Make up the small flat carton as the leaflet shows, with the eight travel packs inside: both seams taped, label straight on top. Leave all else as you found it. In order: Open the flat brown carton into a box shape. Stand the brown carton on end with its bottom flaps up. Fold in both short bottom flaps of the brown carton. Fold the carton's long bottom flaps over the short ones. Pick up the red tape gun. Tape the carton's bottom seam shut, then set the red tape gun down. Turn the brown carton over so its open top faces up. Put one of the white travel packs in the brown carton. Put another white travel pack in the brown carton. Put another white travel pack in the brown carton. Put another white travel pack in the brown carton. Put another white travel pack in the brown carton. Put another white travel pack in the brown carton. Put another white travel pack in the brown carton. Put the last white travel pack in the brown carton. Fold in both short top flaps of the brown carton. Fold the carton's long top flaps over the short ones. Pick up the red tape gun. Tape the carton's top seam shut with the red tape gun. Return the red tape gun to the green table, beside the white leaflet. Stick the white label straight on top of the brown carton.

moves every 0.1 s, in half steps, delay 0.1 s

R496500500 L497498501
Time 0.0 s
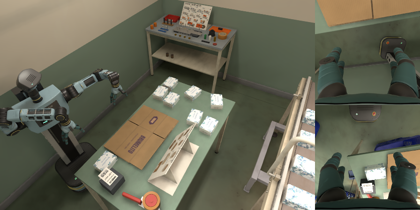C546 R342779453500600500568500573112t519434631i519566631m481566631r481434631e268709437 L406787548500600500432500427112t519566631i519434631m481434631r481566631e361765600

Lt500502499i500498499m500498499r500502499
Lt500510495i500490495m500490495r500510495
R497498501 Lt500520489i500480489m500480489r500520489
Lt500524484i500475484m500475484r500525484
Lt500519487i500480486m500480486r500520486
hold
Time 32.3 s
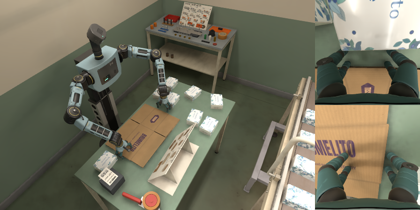C546 R423831450511598516444519420085t519450631i519551631m481551631r481450631e356733457 L497833560499600500583501444085t519550631i519449631m481450631r481551631e484739624

hold
hold
R498496508 L497500501
R501492512497500501500 L496500498498502499500
R505492518 L494500495
R508492520 L491500491
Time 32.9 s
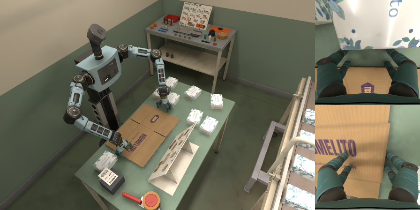C546 R423830451511598516444519420085t519450631i519551631m481551631r481450631e355732457 L497833559500600500582500443085t519550631i519449631m481450631r481551631e484739624

R513496524497500501500 L490500488
R515496525 L490500488
R512490521i500499500 L492498489
R511484519m500495501 L491500491
R508474515i500492501m500491501 L491500491
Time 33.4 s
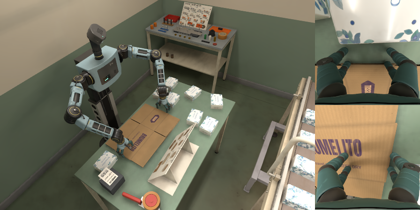C546 R425829454510599514443517419093t519450631i519559629m481559629r481450631e356731457 L496833557500600500583500444085t519550631i519449631m481450631r481551631e484739623

R506466510i500488502m500488502
R505456507i500485503m500485503 L494500495
R505450509503498499500i500483503m500482503
R505442509i500481503m500480503 L495500497m500499500
R505436512i500480503m500479503 L496500498
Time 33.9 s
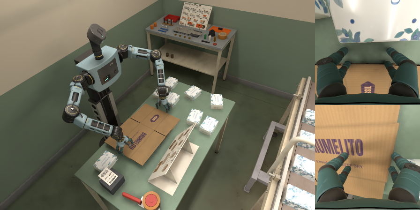C546 R425821455510599514444517419093t519450631i519559629m481559629r481450631e354728457 L496833557500600500583500444085t519550631i519449631m481450631r481551631e484739623

R510426516i500479503m500478503 L497500501r500499500
R515418525504500497500i500479502m500478502 L499500502
R523408536i500479502m500477502 L498500504
R531402546506500496500i500478501m500477501e502470501 L499500502
R541398562i500477501m500476501e513464502 L497500501
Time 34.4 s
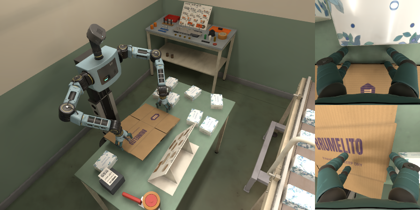C546 R427805457510598514443518419090t519450631i519556630m481556630r481450631e350723457 L496833559500600501583500444085t519550631i519449631m481449631r481551631e484739624

R550398576509498495500m500475501 L496500498m500499501
R556402585509498495500i500480501m500478501 L498500499
R561412594510498494500i500485500m500483500 L497500501
R566426601510500494500i500487500 L497502501497502501500
R571440610512500495500m500486501 L499502502494502504500
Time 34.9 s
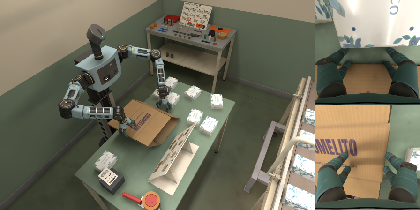C546 R436787470512598517444521420080t519450631i519545631m481546631r481450631e353718457 L496833559500600500583500444085t519550631i519449631m481449632r481550631e484739624

R577456616512498493500i500490501m500487501 L499500502488502507500m500499499
R578472618512498493500i500493501m500490501e575484515 L501498503484500510500m500499499
R572486608511500492500i500499501m500496501e576490517 L502494505483500512500
R559506598510500494500i500501500m500499500r500502500e569494518 L500494504484500510500
R540514569i500503500m500501500
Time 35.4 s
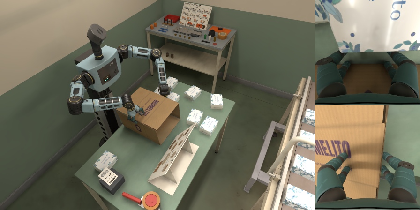C546 R450780491516596523445528421076t519448631i519540632m481540632r481447631e367714460 L497833559495600492582500443085t519550631i519449631m481449631r481550631e484740628

R521514539t500503500i500505500m500503500r500504500 Lm500501500r500501500
Ri500506500m500504500
Rt500505501i500507500m500504500r500506501
Rt500505501i500506499m500504499r500506501 L498498499
Rm500505499r500506501
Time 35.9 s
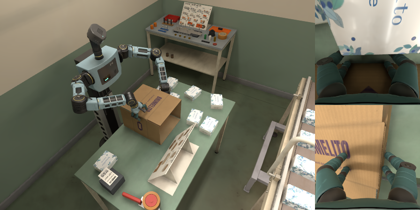C546 R455780498518595526446532422084t519447630i519547632m481545632r481447630e373714461 L497833560493599489583500444085t519550631i519449631m481449631r481550631e483740630

Rt500505501i500503499m500505499r500507501 L499490502497500501500t500494500i500506500m500506500r500495500
R496510500r500507502 L505456509490500506500t500488500i500512500m500512500r500488500
Rt500505502 L507418517480500513500t500488500i500512500m500512500
Rr500507502 L503398526471498519500t500488500i500512500m500512500r500489500
L493398532464498523500t500488500i500512500m500512500r500488500
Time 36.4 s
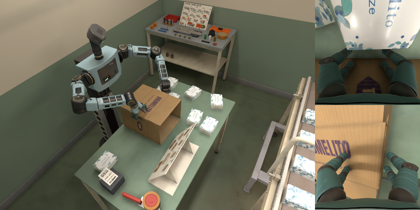C546 R455780498519595527446533422086t519449631i519551631m481550631r481448631e372714461 L497823561488597481583499444060t519537631i519461631m481461631r481539631e483737638

Rt499505501 L477414538461496525500t500488500i500512500m500512500r500488500
Rr500507501 L464430542458496526500t500490500i500512500m500512500r500488500
L454442544458496526500t500495500i500505500m500505500r500495500
Rr500507501 L449446544457496528500t500497500i500505500m500505500r500494500
L447448545457498528500t500496499i500506499m500506499r500493499
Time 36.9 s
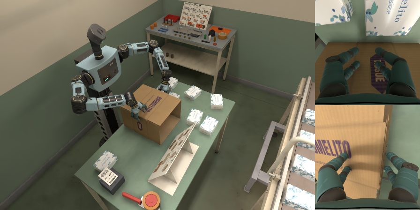C546 R455780498519594527446533423085t518449631i519551631m481550631r481449631e372714461 L491809569473585455584498446034t519524631i519474631m481474631r481527631e476734658

L447450545457498528500t500488497i500517495m500518495r500482495
L445454544457496528500t500499500i500502500m500501500r500499500
Rt500505500r500507501 L443460543457496528500t500503501
L440464542457496528500i500493502
L436470540457496528500
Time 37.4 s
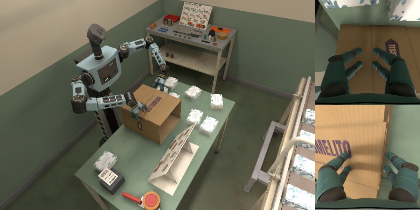C546 R455780498519594527446533423084t518450631i519551631m481550631r481450631e372714461 L479799577461563433586499449027t519522631i519479631m481478631r481522631e465732673

Rt500504501 L434474539456496527500
Rt500503501 L432478534456496527500
L432486507458494526500
L433494478460492523500
L438502454461486521500
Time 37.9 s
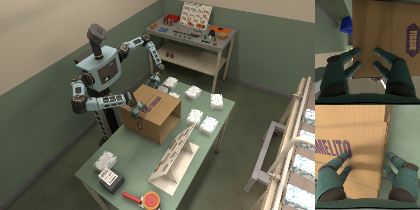C546 R455780498519594527446533423085t519450631i519551631m481550631r481450631e372714461 L466795580455534417588499452029t519523631i519477631m481477631r481523631e459731678

L446504442461480521500
L455506438460476518500
Rt500501500r500504501 L465506431461474516500
L475504428468468511500e525550463
Rt500499500r500501501 L483504425479460507500e518546469
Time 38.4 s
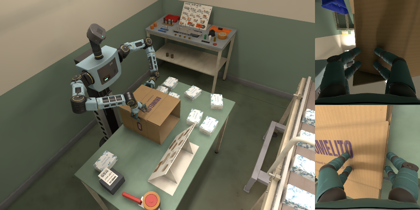C546 R455780498519594527446533423082t519453631i519551631m481551631r481453631e372714461 L459795569467505406594499466029t519523631i519477631m481477631r481520630e464739673

Rt500498500 L493502428489454504500
Rr500501501 L500502431496452503500r500503501
Rt500498500r500501501 L511502432499450502500t500502500r500504501
Rt500499501 L517502442501454498500t500509500i500495500m500495500r500510501
Rt500499501r500502501 L510502494499472488500t500524500i500483500m500483500r500525500
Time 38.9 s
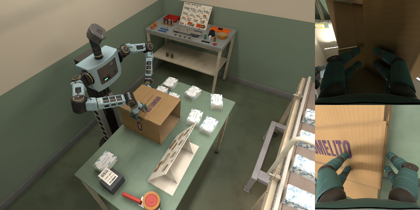C546 R455780498519594527446533422086t519449631i519551631m481551631r481449631e373714461 L460795555498499400600500498030t519522630i519476631m481476631r481522631e464747669

L501502552495494478500t500538498i500473500m500473500r500539498
L503500590491510469500t500537497r500538496
R493508501t500505501i500492501m500492501r500510502 L511498601489518463500t500529495r500522496
R483500485496498503500t500513501i500481501m500481501r500521501 L529498590488524461500t500517496r500501500
R470492465498498504500t499522500i500469498m500469498r500533499 L546498574487526458500t500503499i500498500r500491502
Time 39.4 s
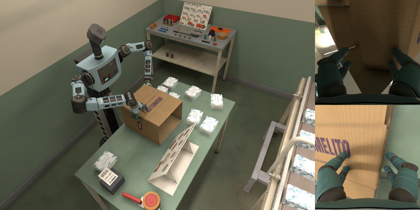C546 R455780497519595527446533423079t519450631i519545632m481544632r481449632e372714461 L463795568495495400598480497100t519566627i519450631m481450631r481561629e461741674

R454486440504500502500i500474497m500475497 L558498559488528456500t500488504r500490503
R443484421512502499500t500514499i500481497m500483497r500522498 L561496548488528456500t500485504
R444490419524506496500t500512498i500487497m500488497r500516497 L563500535490528457500t500488503
R448496428535508493500t500505499i500498500m500499500r500505499 L564502520489526459500t500494501
R456504440543512490500t500490501i500518502m500518502r500485501 L561506503489526459500r500499500
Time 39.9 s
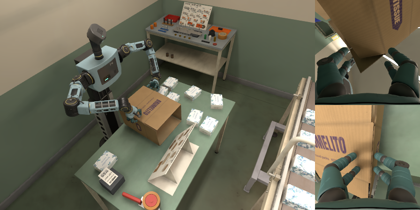C546 R447778486521592534445540427035t519470630i519522629m481522629r481475630e361716458 L473795577477491403588455484087t519553631i519449631m481449631r481551631e462740674

R460512449546512487500t500478501i500529502m500529502r500473501 L560510487489524459500
R464520460548512488500 L559512471488524456500t500499500e540536437
R467528468548512488500 L558516459488524456500
R470532474548514488500 L557518452488524456500
R470538479548514488500r500498500 L552522448490524457500
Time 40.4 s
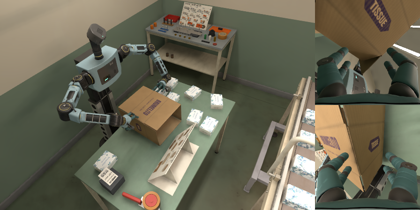C546 R439781477532573561444566450084t519450631i519549631m481549631r481450631e348725457 L486798573456493410565428474085t519551631i519449631m481449631r481550631e470748661

R471540481548514488500 L549526441490524457500
R470540483549514486500 L541526440491522460500
R470540483549514486500 L527520453492516471500
R472542484548514488500
R477544489548512488500 L503504488
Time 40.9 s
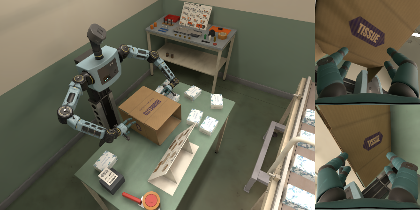C546 R434788474543546578447583481085t519449631i519550631m481550631r481449631e344733458 L493802563443499418542414472085t519551631i519449631m481449631r481550631e475755644

R482546496548512488500
R490550502548514488500 L499500502501500498500
R496552507549514486500e540562513 L499500502
R502556510548514488500
R505554513546512487500
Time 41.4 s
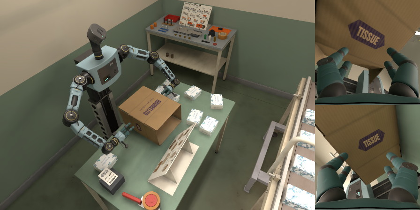C546 R433798474553514584454588514085t519449631i519550631m481550631r481449631e350745460 L493803562443500418541413472085t519551631i519449631m481449631r481550631e475755643

R504538511533510492500
R500522509
hold
R498502504
L497498501
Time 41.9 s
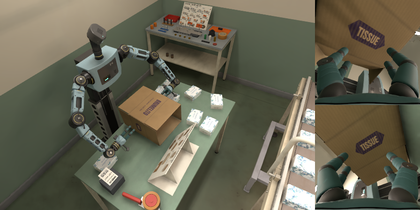C546 R433802475557500583458586529085t519449631i519550631m481550631r481449631e354752462 L493803562443500418541413472085t519551631i519449631m481449631r481550631e475755643

hold
R500498504 L498498499
R509498518500502500500 L502498492500502500500
R521498535500504500500 L503498484500504500500
R530498548500506500500 L505498476500506500500
R532498553500506500500 L504498473500506500500
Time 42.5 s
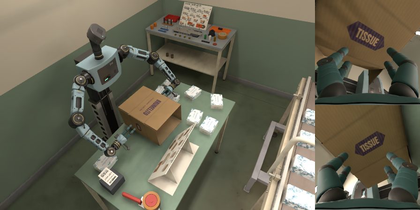C546 R436802478557500582458586529085t519449631i519550631m481550631r481449631e354752462 L494802561442500418541413471085t519551631i519449631m481449631r481550631e476756642

R531498551 L502500479
R527498544 L498500486
R525498539498502499500 L495500493
R523498536 L494498495
R519500529 L493498496
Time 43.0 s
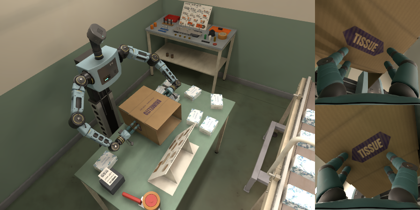C546 R442802487560500580459586530085t519449631i519550631m481550631r481449631e354752463 L494803557440500420540413470086t519551631i519449631m481449631r481550631e476757637

R516498526 L494498495
R510500516500500500500
R505492512502500501500e508494497 L494492495499500502500i500503500
R503462508506498510500 L490462493505500509500m500501500
R503428504514496518500r500502501 L486428493512498517500e510454547
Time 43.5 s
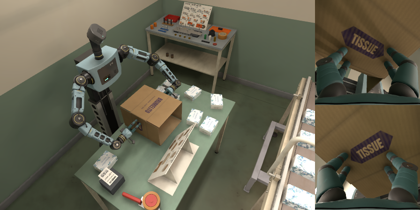C546 R444801489560500580459585531085t519449631i519550631m481550631r481448631e355751462 L494802557440500420541414469087t519550631i519448631m481449631r481550631e477756638

R502410501520496528500 L479408492520496528500i500504501r500501500
R498408499525494535500t500501500 L475406492524494536500
R499416497527494540500 L473414491527494540500i500504501m500502501
R500422496528492543500r500503501 L475420492528494543500
R503430495528492543500 L476428490527494544500i500505501
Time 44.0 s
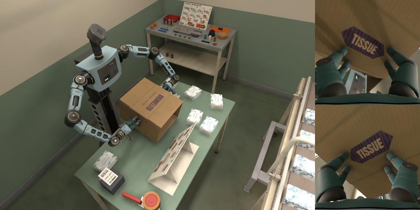C546 R443786488558500582442570541085t519449631i519551631m481550631r481448631e351744460 L492787557443501418558429459086t519551631i519448631m481449631r481550631e477747648

R503436495530492544500m500501501 L476436490527494544500
R502442496528494543500 L476442490527494544500
R502450496528494543500r500503501 L476448490527494544500m500502501
R502458496527494544500e509476495 L476456490527494544500
R502466496527494544500m500499500e518478495 L477464489527494544500i500505501
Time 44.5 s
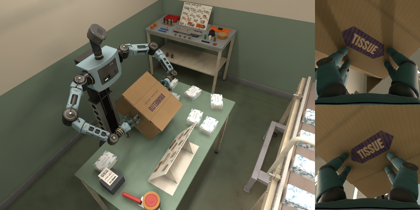C546 R443775485554500584423541549085t519450631i519551631m481551631r481450631e349738458 L489775556446501416576458451085t519551631i519449631m481449631r481551631e476740655

R504474497527494544500 L477474489526494546500
R504480497527492544500 L478480489525492545500
R504488497527492544500 L478488491525492545500m500503500
R503496499526492546500 L478496491525492545500
R503504499525494545500 L476506490526494546500
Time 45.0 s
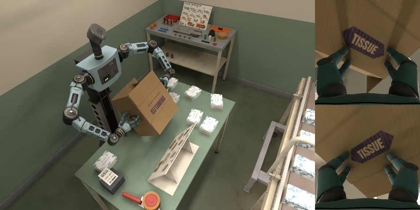C546 R443771482550500587413503550085t519450631i519551631m481551631r481449631e352735458 L486771555450500413587496450085t519551631i519450631m481449631r481551631e474737660

R503512499525494545500m500498500 L476512490525494545500
R503522499525494545500t500499500 L476520490525494545500m500502501
R502528501525494545500 L476528490525494545500t500499501
R502536501525494545500r500503500 L477536493525494545500r500499501e504506493
R501542503523494545500 L477542493523494545500i500503501e505508489
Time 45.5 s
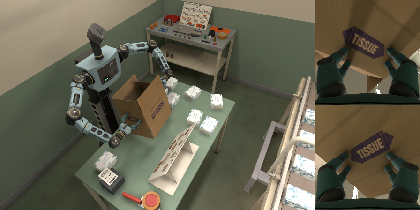C546 R443776480547500588416468544085t519449631i519550631m481551631r481449631e357736458 L483776555453500412584531455084t519551631i519450631m481450631r481552631e474737660

R500542504518494536500 L479542492518494536500e506508487
R501540507514496527500 L484540492514496527500m500502500r500498500
R501538507t500501500 L487538491t500494501i500511501m500511501r500490501
R500534509 L490534493t500487500i500520500m500520500r500480500
R497522501r500504501 L495522502t500483500i500527499m500526499r500474499
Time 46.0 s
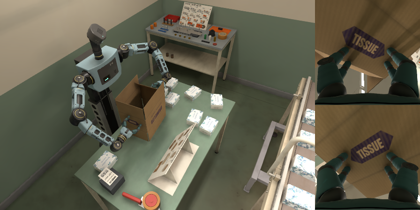C546 R443783479545500589423450539085t519449631i519550631m481551631r481449631e361739459 L481783555455500411578549461081t519549632i519452632m481452632r481549632e474739659

R493506492m500499501 L501508512502498501500t500489499i500517499m500517499r500482499
R485482477t500500501 L510484529t500499500i500504500m500502500r500495500
R477460460498498499500e494476495 L518466545501498498500t500503500i500491500m500490500r500508500
R475442459489498495500m500501500r500499500 L514462545502500487500t500514500i500479500m500479500r500521500
R479432470478496487500r500498500 L502470537503504475500
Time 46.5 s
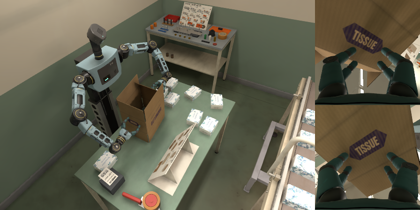C546 R441782475545500590423450539085t519450632i519551631m481550632r481452632e362740459 L483782559456501410578549462058t519539632i519465632m481465632r481535632e473738661

R485428481469494481500r500497500 L492482525504506464500
R487428489464492478500 L488490516505508458500
R490428493462492477500 L487494514504508455500
R489428495460492476500 L485496513504508455500
R489428495460492476500 L483496512505508453500m500499500
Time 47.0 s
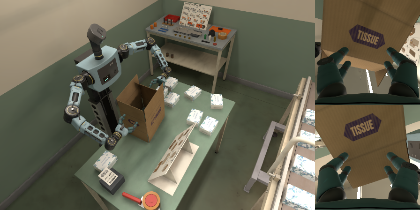C546 R438767471542516589415472545085t519450632i519551631m481550632r481450632e353729457 L481780564454516413587527459084t519550631i519450631m481450631r481550631e469733668

R489428495460494476500 L483496512505506453500
R489430495460494476500 L483496512507506454500
R491432496462494477500 L483496512506506456500
R492450498472494484500 L487498509504506469500
hold
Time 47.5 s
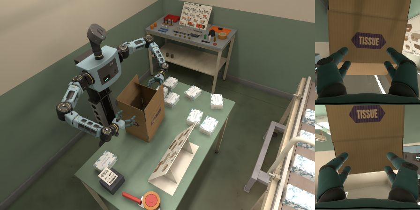C546 R437754470542532585411497545085t519450632i519551631m481550631r481450632e346722457 L478779566458533415590502456084t519550631i519450631m481450631r481550631e465730672

hold
hold
hold
hold
R512498488500492500500 L482498500500490500500
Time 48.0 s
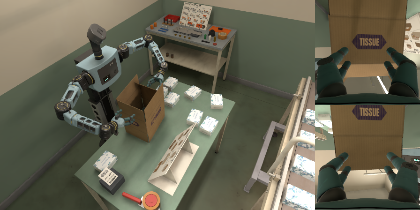C546 R437753470542534584410499544085t519450632i519551631m481550631r481450632e346722457 L478780566458534416589500455084t519550631i519450631m481450631r481550631e465730673

R527498482500486500500 L469498496500484500500
R539496508e567492499 L461498474
R541494544497494501500 L464498456501496498500
R535492566486504506500 L475496461512506493500
R525488568472510511500 L485492477526512488500
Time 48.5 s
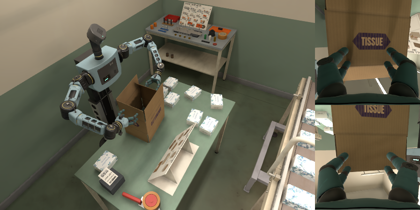C546 R443753473536536586408499539085t519450632i519551631m481551631r481449632e354720457 L473780561463536414592500460084t519550631i519450631m481449631r481550631e465730673

R519488561463512517500 L493488492537512483500
R516490554457512519500r500501500 L496488500544510479500
R517494553455508520500 L499488502547506476500
R516498550452504521500r500503500e508470506 L502488501548502475500r500499500e524472474
R516504550451500523500r500503500e531444513 L502488501548500475500
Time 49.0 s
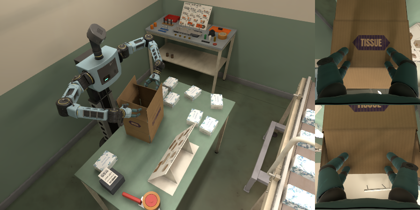C546 R447752482536560572411499546085t519450632i519551631m481551631r481448631e351714458 L472778560463559428589500454084t519550631i519450631m481449631r481551631e467728671

R517508548453500524500r500503500e545436517 L500486500548500475500
R515514547453498524500m500499500 L500480500548498475500r500499500
R511518546453496524500 L500472500548496475500m500502500
R508520539456494521500t500500499r500502500 L498450495543494476500
R506520534462494519500 L493430488536494480500m500502500
